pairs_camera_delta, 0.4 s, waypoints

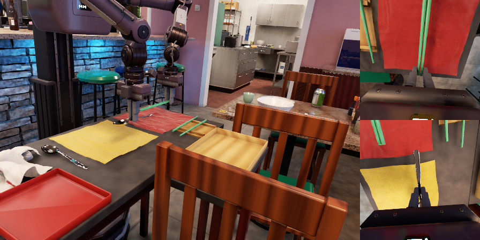R -159 -9 895, -7 94 33, 83 24 -50, 6. L -50 -91 1203, -6 95 32, -86 -22 47, 15. Base. Camera 379, 8 -94 -33

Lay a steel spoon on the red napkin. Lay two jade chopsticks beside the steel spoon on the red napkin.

R: position x=-6 y=-4 z=+6 rotation rx=+0.0 ry=-0.2 rz=+0.1 grip=-1 | L: position x=-18 y=-3 z=+10 rotation rx=+0.1 ry=-0.1 rz=+0.3 grip=-5 | base forward=+0 left=+0 turn_left=+0.0
